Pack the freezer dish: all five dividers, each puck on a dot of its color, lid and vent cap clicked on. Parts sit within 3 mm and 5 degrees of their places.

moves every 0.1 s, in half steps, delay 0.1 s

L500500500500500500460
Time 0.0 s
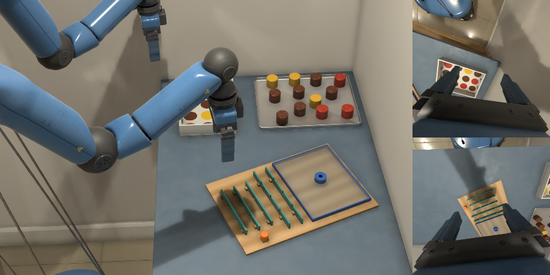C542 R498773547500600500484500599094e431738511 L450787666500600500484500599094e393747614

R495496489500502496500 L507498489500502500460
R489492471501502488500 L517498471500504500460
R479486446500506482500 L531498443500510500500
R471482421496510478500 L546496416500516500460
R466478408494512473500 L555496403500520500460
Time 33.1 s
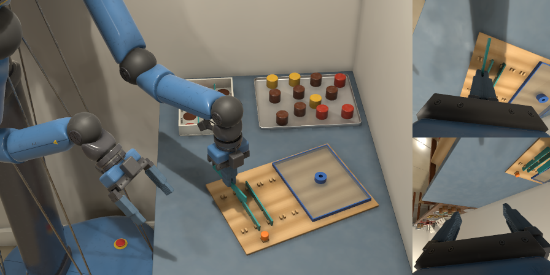C542 R459780507563564457556500583094e352771557 L501816560500600497584502554003e443765618

L483502601494460503500
L483500599495460506500
L483500597495460506500
L483500597493460505500
L483500595493460505500
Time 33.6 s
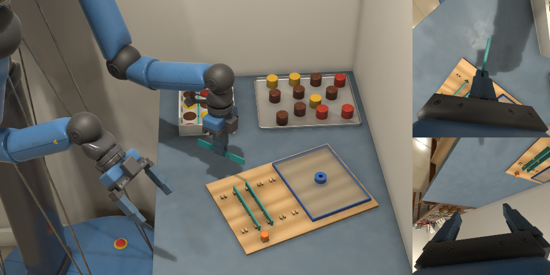C542 R459780507563564457557500583094e352771557 L496815588498600490559509581003e431774636

L483500597495460506500
L481500597495460508500
L483500599495462508500
L483500601495466508500
L482502603497470506500
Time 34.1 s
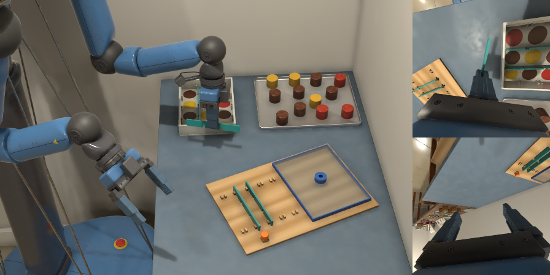C542 R459780507563564457557500583094e352771557 L491815615497599483524517596003e419777647

L483512595497472506500
L486522581497474506500
L491526551500484504500
L498526524
L499516506
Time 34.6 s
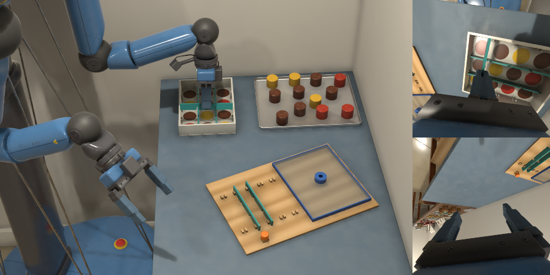C542 R459780507563564457557500582094e352771557 L487819637497598479499521598003e411778650

L500506500500500500500
hold
hold
hold
hold
hold
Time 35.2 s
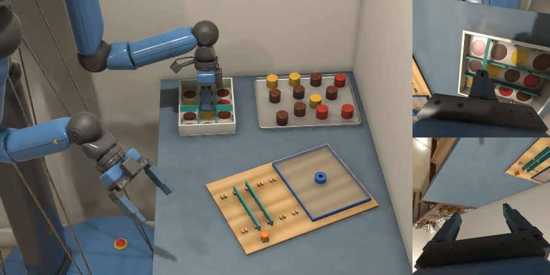C542 R459780507563564457557500582094e352771557 L487821638497598479499521598003e410778650

L500504500
L500508500
L500510500
L502510500
L502510500500500496500
L502510500501500494500
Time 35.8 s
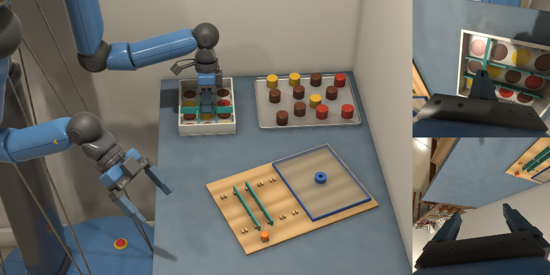C542 R459780507563564457557500582094e352771557 L488824638497598479499521598003e410778650

L500510500
L500510500500500498500
L500510500
L500510500
L500508502
